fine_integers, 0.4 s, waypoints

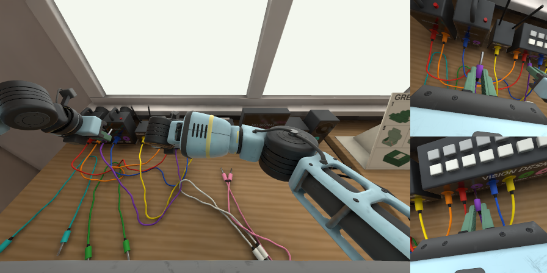R 562 121 66, 51 0 -86, 0 -100 0, 13. L 510 339 170, 45 0 -89, 0 -100 0, 13. Base. Head 0 46. Camera 190 0 504, 70 0 -72, 0 -100 0
56188,12123,6589,30318,24,8231,1300,51023,33897,16955,30544,12,7279,1311,0,0,0,1,7976

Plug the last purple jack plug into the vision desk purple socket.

56195,12111,6601,30294,-120,8208,45,55191,35796,6927,30645,14,6891,16,-2,-30,-1,0,7967
